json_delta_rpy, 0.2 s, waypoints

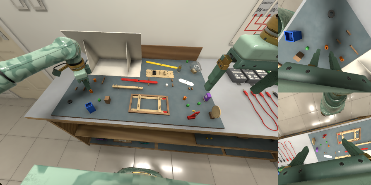R 348 -220 302, 0 0 -100, 0 100 0, 110. L 506 318 84, -1 1 -100, 84 54 -1, 30. Base. Camera 144 7 510, 62 5 -78, 9 -100 0

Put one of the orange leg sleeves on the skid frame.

{"right": {"position": {"x": 0.0, "y": -0.3, "z": -0.1}}, "left": {"position": {"x": 0.9, "y": 5.1, "z": -14.5}, "rotation": {"roll": 0.0, "pitch": -0.5, "yaw": -2.0}}}
